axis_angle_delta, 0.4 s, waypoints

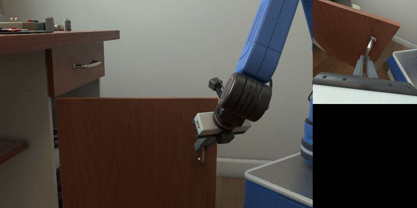R 281 580 470, 73 -23 -65, -30 -95 0, 12. Camera -429 1228 794, 80 -56 -21, -57 -82 -1

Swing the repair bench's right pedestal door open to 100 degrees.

position: -6.2 6.8 0.0; rotation: 0.24 0.61 -0.75 10.8; gripper: 0.0
